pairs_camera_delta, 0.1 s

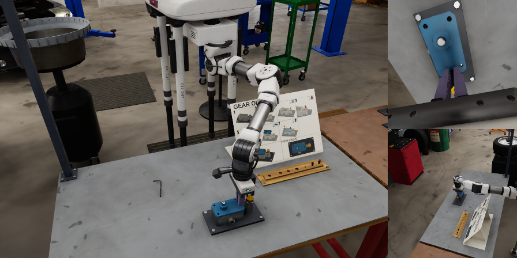R 164 253 1039, 3 83 56, -25 -54 81, 8. Base. Camera 872, -3 -83 -55

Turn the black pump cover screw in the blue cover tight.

position x=+0 y=+0 z=+0 rotation rx=+1.1 ry=+26.6 rz=+17.8 grip=-8 | base forward=+0 left=+0 turn_left=+0.0
